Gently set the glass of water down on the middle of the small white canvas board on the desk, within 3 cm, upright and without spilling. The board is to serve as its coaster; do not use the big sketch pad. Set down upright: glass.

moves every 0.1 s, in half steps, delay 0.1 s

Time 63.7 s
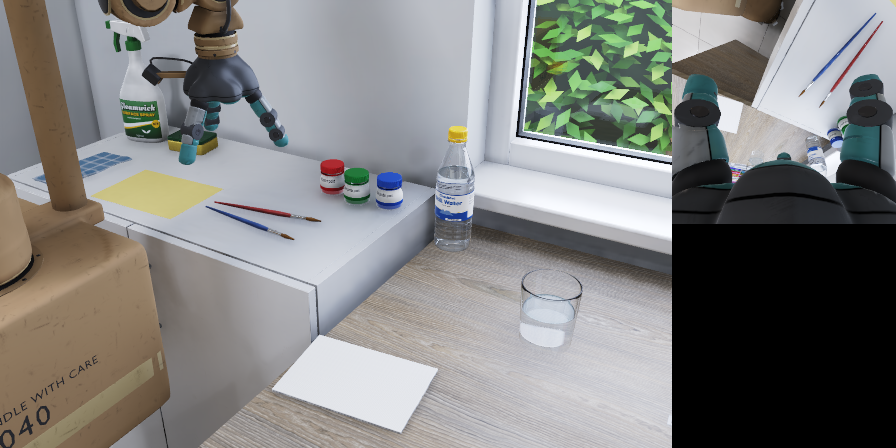C527 R455587493500600500557500582133t500420620i570540620m430540620e379478446

hold
R504500490t500504500i497498500m503498500
R513500476t500507500i494496500m506496500
R528500454t500510500i492495500m508495500
R543500430t500510499i491495499m509495499
R559504415t500505500i497498500m503498500
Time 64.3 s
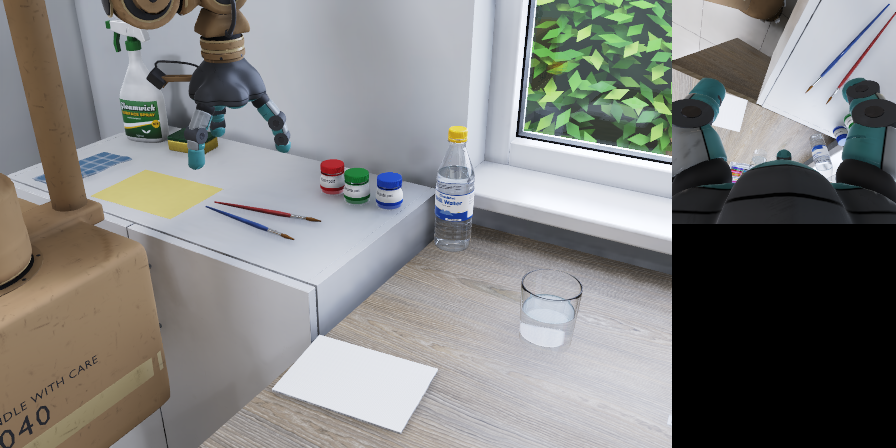C527 R459587486500600500557500582122t500428620i562536620m438536620e379478446

R569506413t500505501i493496501m507496501
R579508421t500501500i500500499m500500499
R586510425t500503499i497498499m503499499
R593512432t500503500i497498500m503498500
R596514441t500511500i486492500m514492500
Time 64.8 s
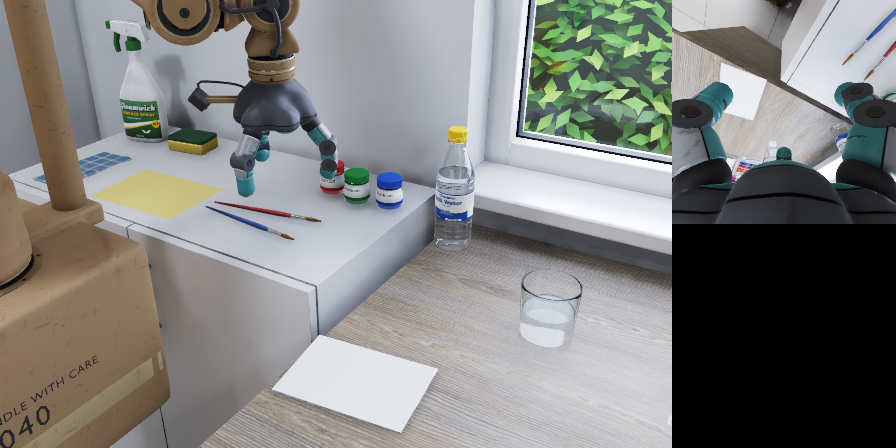C527 R478589465499600501557500582110t500435620i556532620m444533620e390479447

R601518449t500501500i499499500m501499500
R605520456i503502500m497501500
R608522465
R607524472
R611526479i501501499
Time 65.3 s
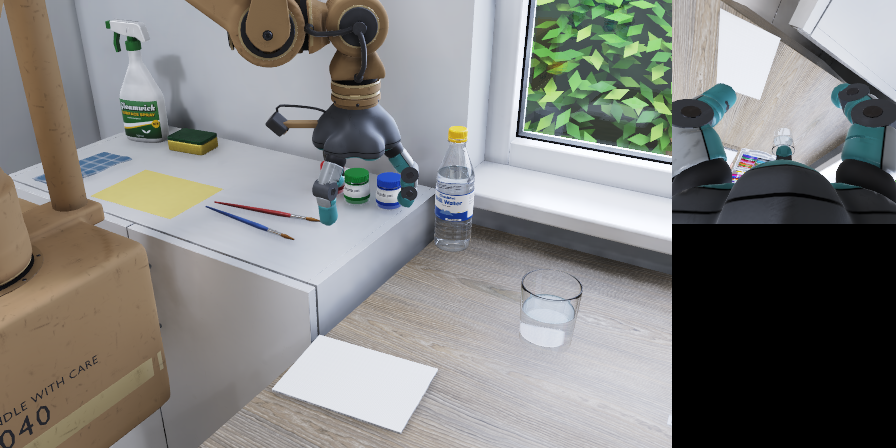C527 R505594453499600500557500582106t500437620i555532620m445531620e413486447

R611526485
R610528490
R610530496
R610534499
R610536502
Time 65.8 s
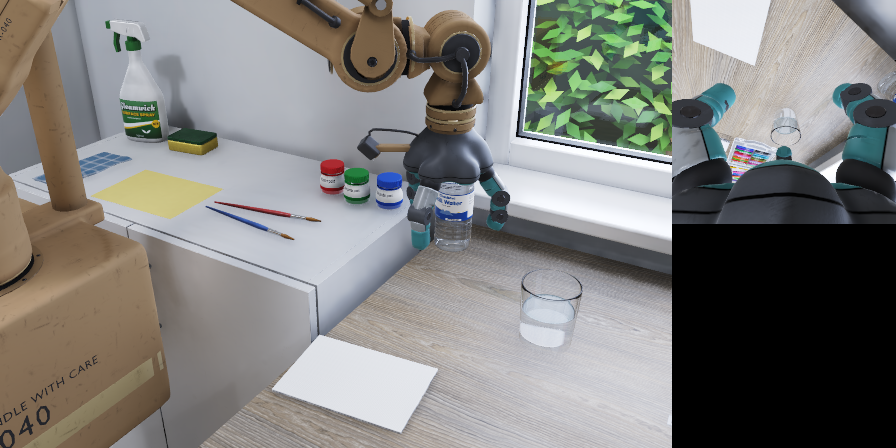C527 R533601450499600500557500582107t500436620i555532619m445532620e435500446

R609538503
R607540504
R598542503
R588542501
R566536500
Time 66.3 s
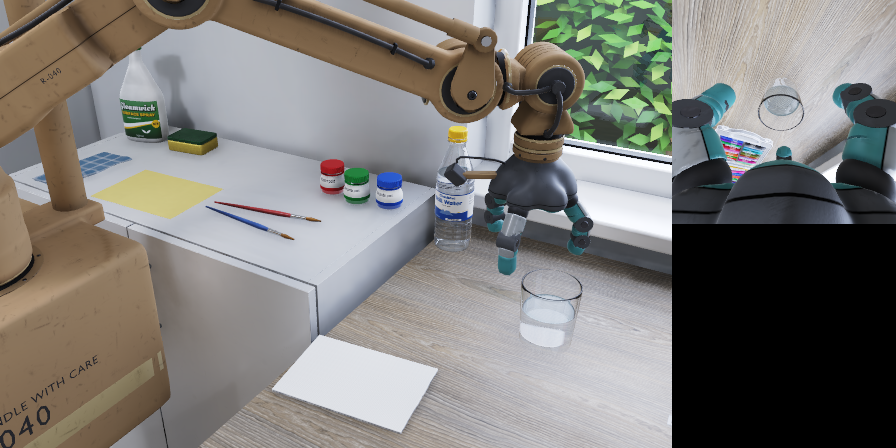C527 R560612450499600500557501582107t500436620i555532619m445532620e455524447

R542528498
R523516498
hold
hold
hold
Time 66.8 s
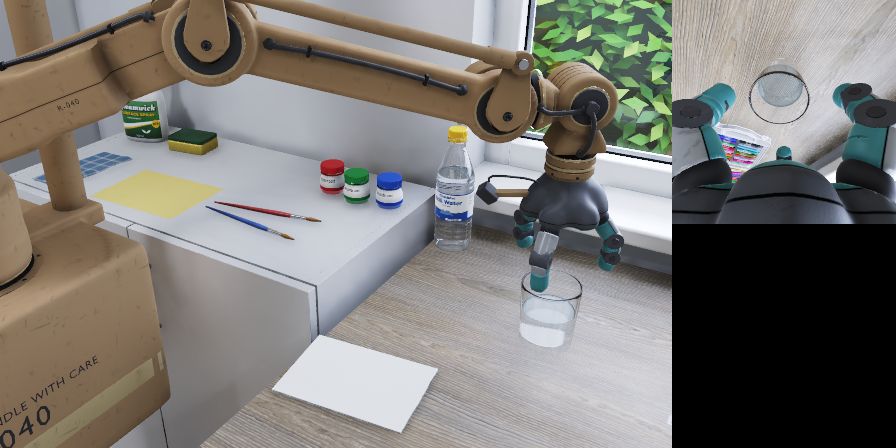C527 R568617450500600500557500582107t500436620i555532619m445532620e462540447

hold
R499500499i499499500m499501499
R499510496t500504500i496498500m502499499
R499524490m503498499
R499546493t500501500i499499500m501500500
R499562496t500504500i494497500m505497500
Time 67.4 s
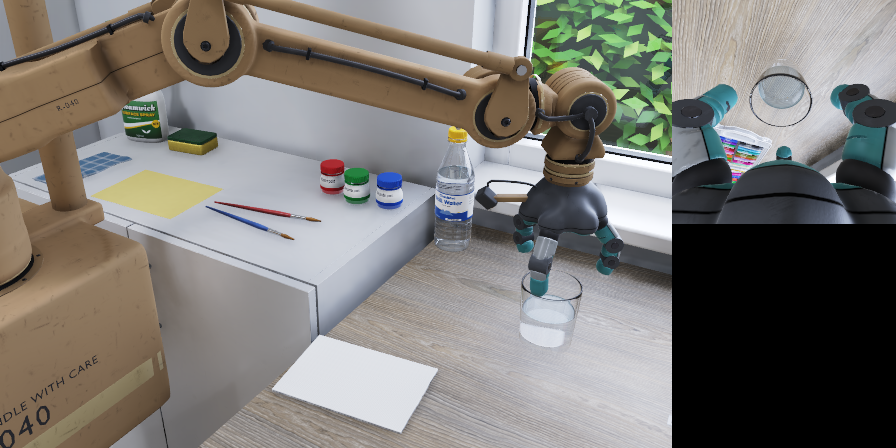C527 R568619449500600500557500582102t500439620i553531619m446531619e462540446

R500562500t500501500i498499500m502499500
R500552500t500505500i496498500m505497500
R497536500t500505500i495497500m505497500
R497522500t500505500
R500510500t500505500i495497500m505497500
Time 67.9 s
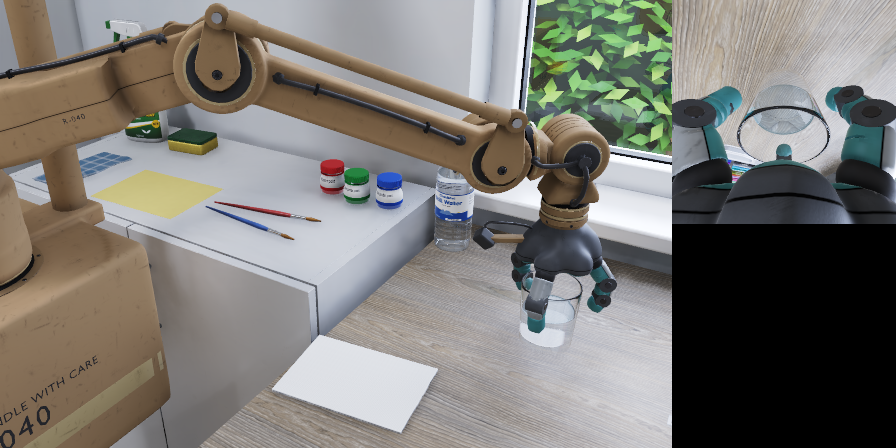C527 R568633448500600500557500582092t500443620i549528619m451529619e465548446

Rt500505500i496498500m505497500
Rt500503500i496498500
Rt500508499i490494499m510494499
Rt500502500i498499500m502499500
Rt500504500m503498500
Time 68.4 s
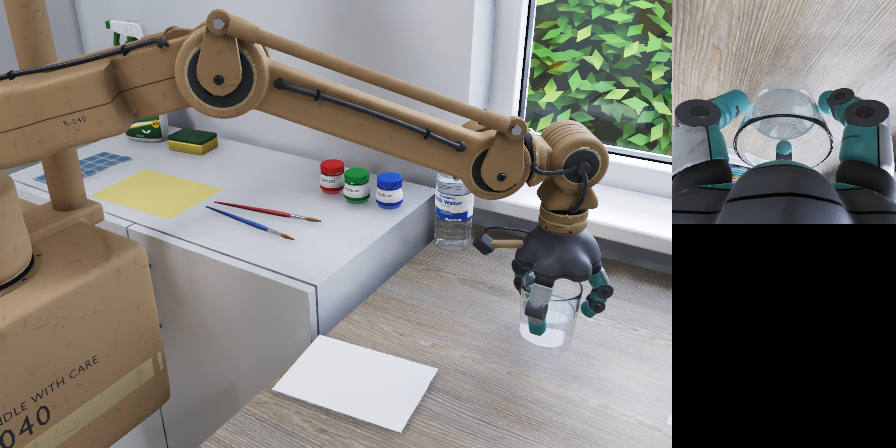C527 R568635448500600500557500582077t500450620i542524619m458524619e465549446

Rt500499500m504498500
hold
hold
Rt500503500i497498500
Rt500509499i490494498m509495498
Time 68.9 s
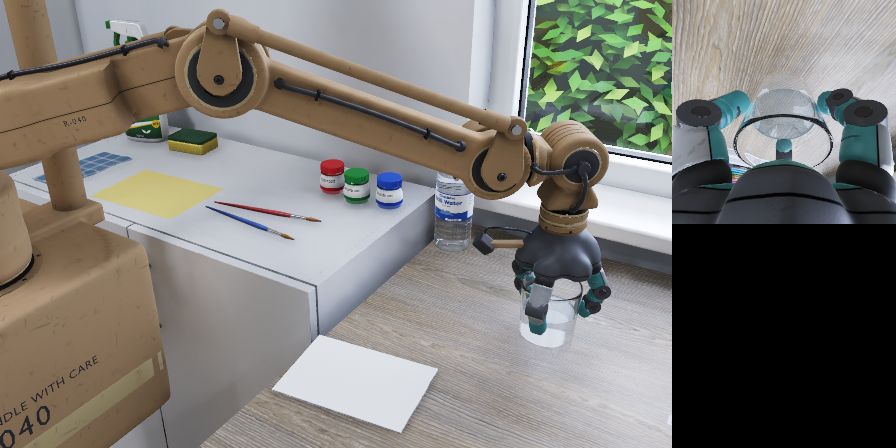C527 R568635448500600500557500582074t500450620i542524619m462522619e465549446

Rt500514497i484491495m515491495
Rt500514496i483490494m516490493
hold
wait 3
R499496501
hold
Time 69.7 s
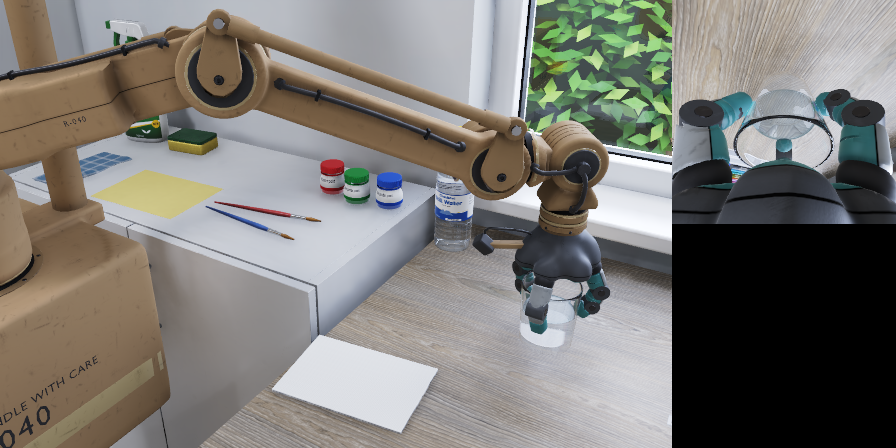C527 R568635448500600500557500582069t500453619i540523619m463521619e465549446

hold
hold
R496486499
R493476498
R480464494
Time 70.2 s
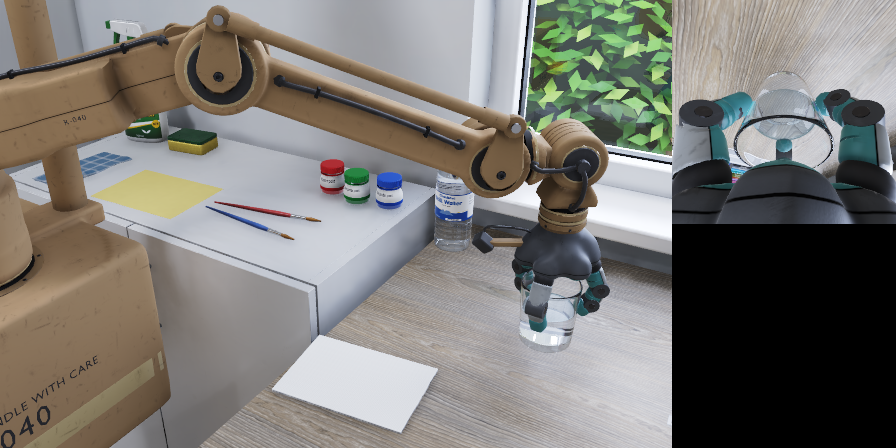C527 R568633449500600500557500582069t500453619i540523619m463521619e465548446

R463460488
R441456482
R424458479
R413466476
R408474472
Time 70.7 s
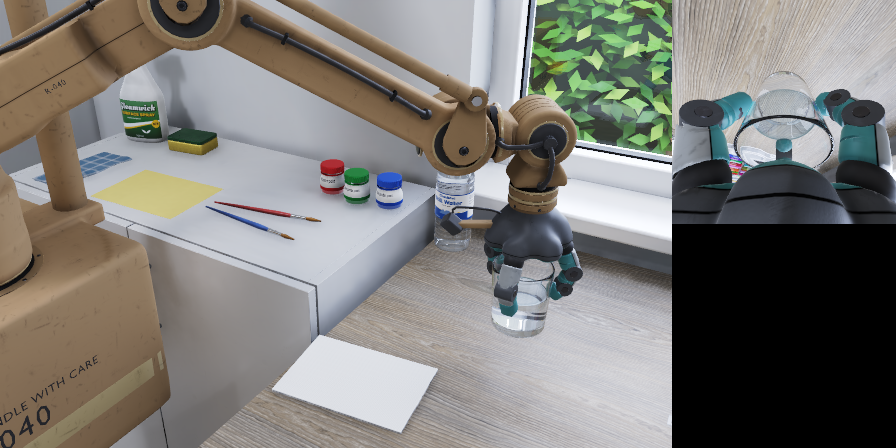C527 R554624445501600500557500582069t500453619i540523619m463521619e458529445

R408482472
R407486473
R407492473
R406494472
R406500472
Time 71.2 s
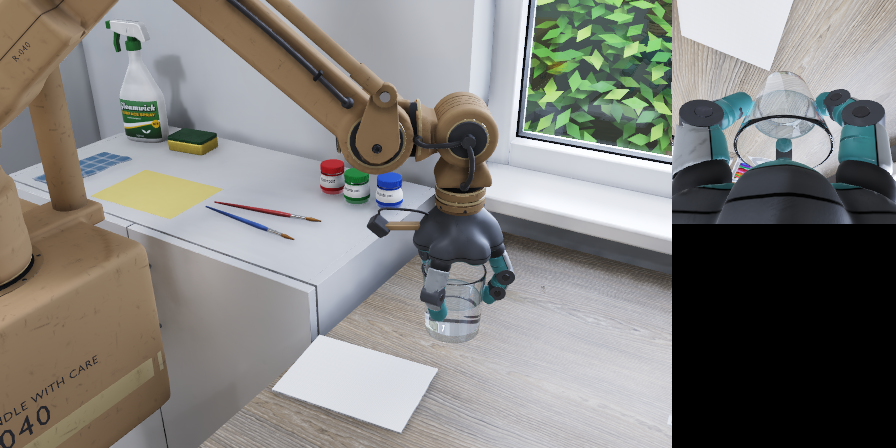C527 R530622438501600500557500582069t500453619i540523619m463521619e446510441

R407502473i483492494
R410508473i483492494
R414514475i483492494
R428520478i483492494
R444524482i483492494
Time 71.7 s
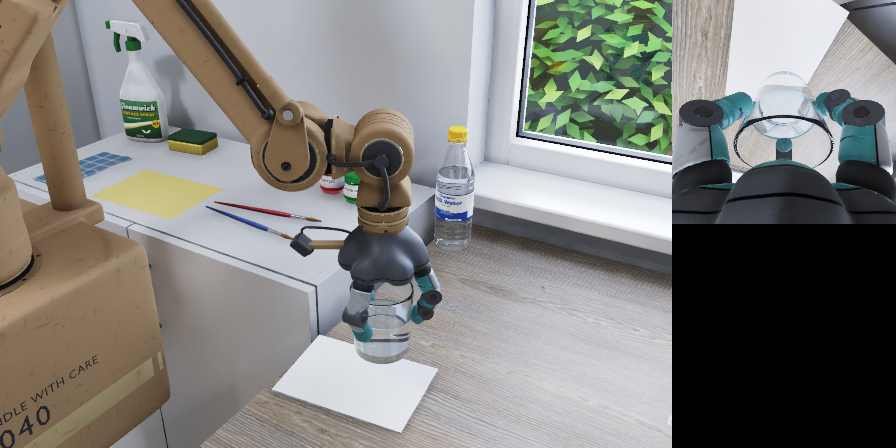C527 R507624431501600500557500582069t500453619i540523619m463521619e436501438

R465522490i483492494
R482518495i483492494
Ri483492494m516492493
R499502499i483492494m516492493
Ri483492494m516492493
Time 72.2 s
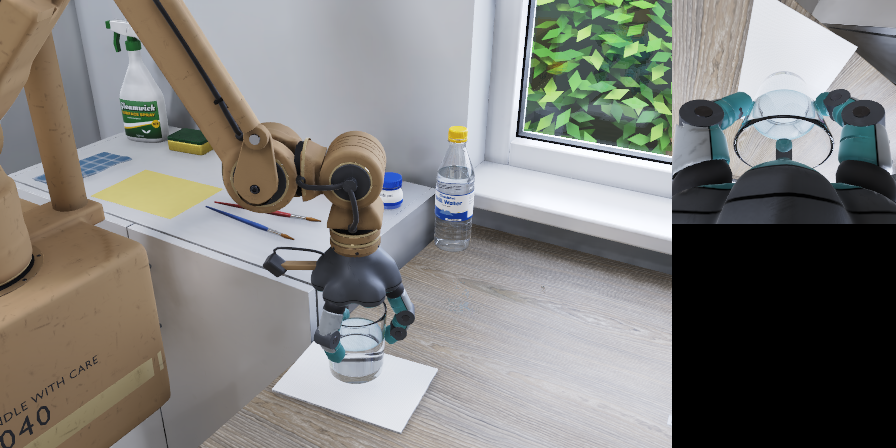C527 R501629429500600500557500582069t500454619i540523619m463521619e436501437

Ri483492494m516492493
Ri483492494m516492493
Ri483492494m516492493
R500500500i482492494m516492493
R500506500i482492494m516492493
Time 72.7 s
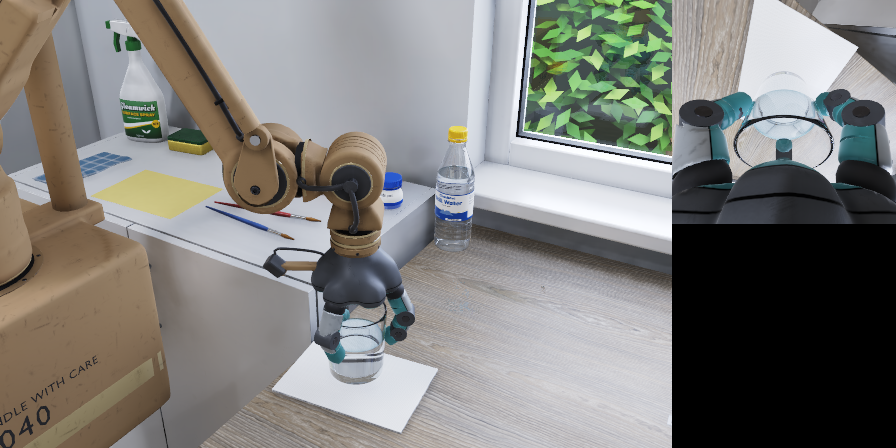C527 R501629429500600500557500582069t500453619i540523619m463521619e436501437

R500512500i482492494m516492493
R500512500i482492494m516492493
R500510500i482492494m516492493
R499506501i482493494m516492493
R497506500t500506499i491496498m509496498
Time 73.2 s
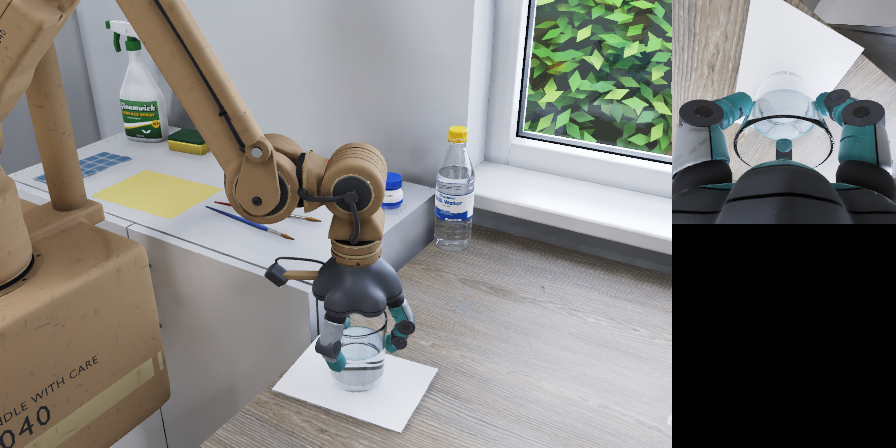C527 R501633429500600500557500582069t500453619i540523619m463521619e439503437

R499504499t500500501i499500500m501500500
R500502500t500499500i501500500m499500500
hold
R500502500t500499500
Rt500499500i501500500m499500500
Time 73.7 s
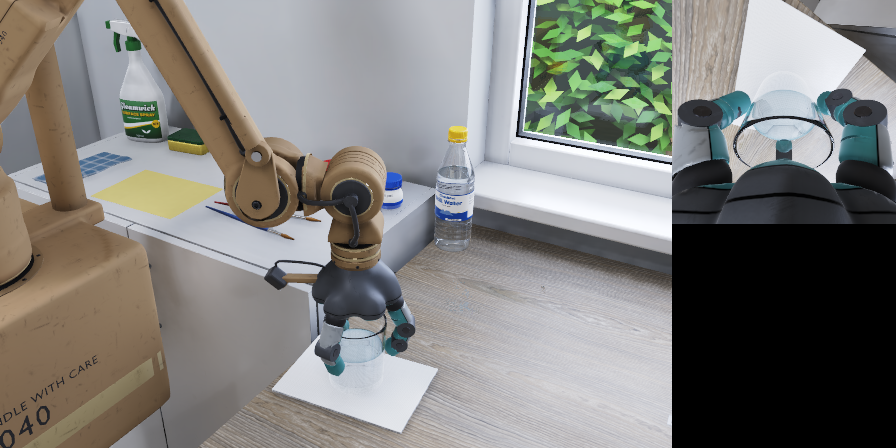C527 R501634429500600500557500582073t500451620i542524619m462522619e439504436

Rt500495500i504502500m496503500
Rt500492500i507504500m490506500
Rt500495500m491505500
R500500500t500498500i503502500m494503500
hold
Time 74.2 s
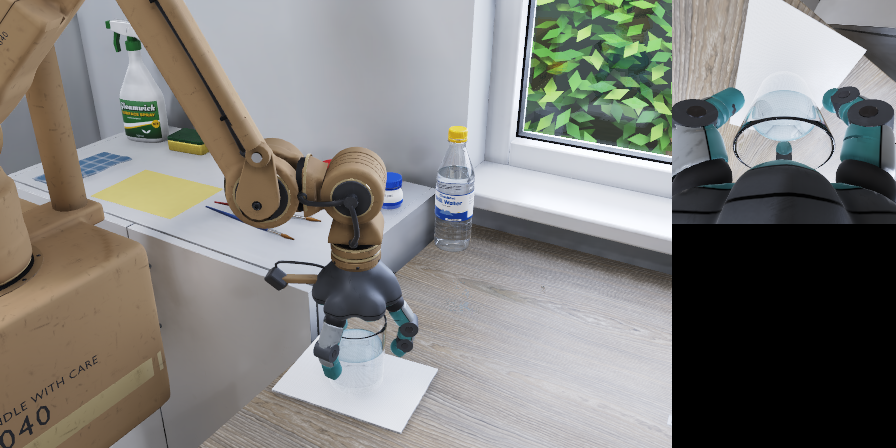C527 R501634429500600500557500582088t500445620i547527619m454527619e440504436

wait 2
R499498499t500497500i503502500m497502500
R499494499t500493500i506503500m494504500
R500486500t500490500i509505500m491505500
R499476501t500489500i510506500m490506500
R499456501t500489500i510506500m489506500
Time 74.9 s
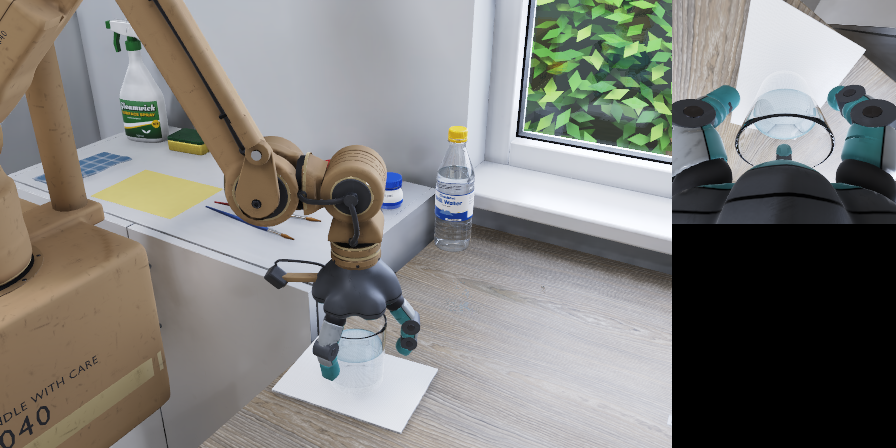C527 R501633429500600500557500582100t500439620i552530620m448530620e439503436

R497436500t500489500i510506500m489506500
R492420500t500489500i510506500m490506500
R484410501i506503500m494503500
R470412504t500495500i505503500m496502500
R457426505m498501500
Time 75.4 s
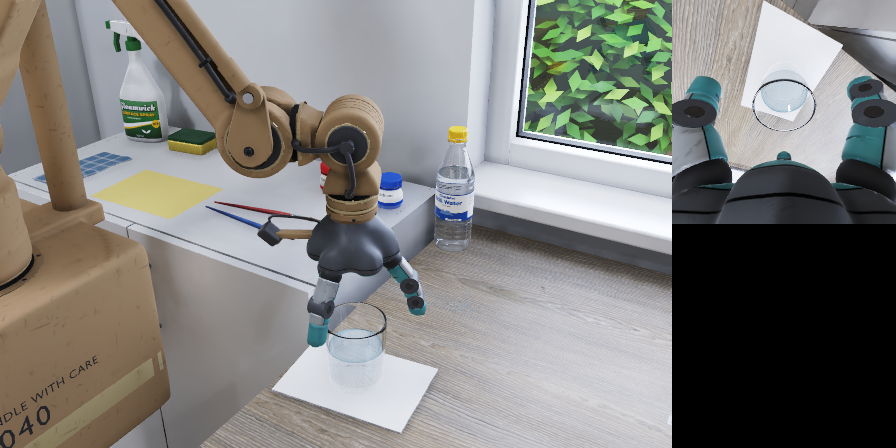C527 R499614429500600500557500582133t500421620i568539620m432539620e422491438

R457450505
R467470504
R483488503
hold
hold
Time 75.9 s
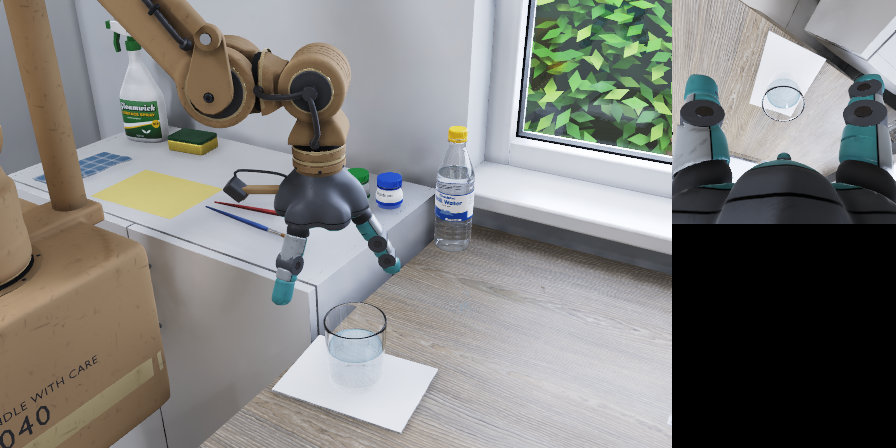C527 R491604430500600500557500582133t500420620i570541619m430540620e412486440

hold
hold
hold
hold
hold
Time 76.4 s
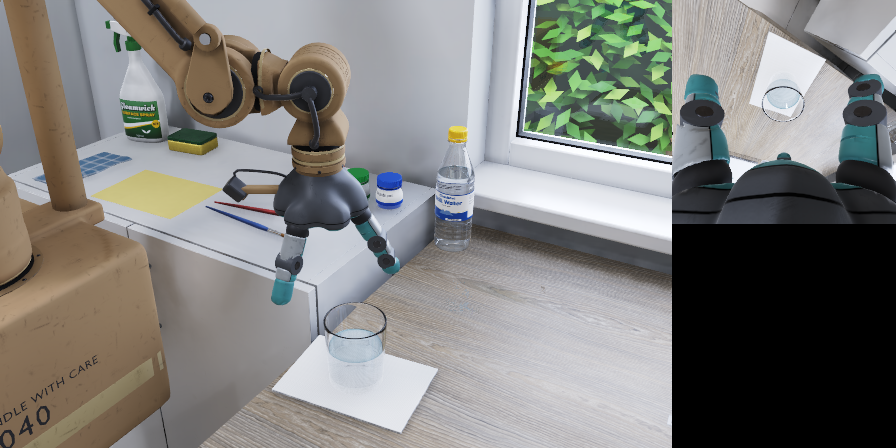C527 R491604430500600500557500582133t500420620i570540620m430540620e412486440

hold
hold
hold
hold
hold
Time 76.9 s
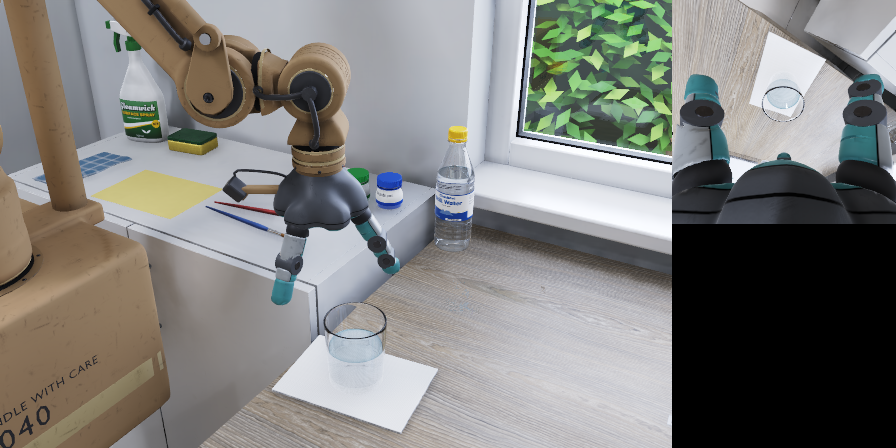C527 R491604430500600500557500582133t500420620i570540620m430540620e412486440

done
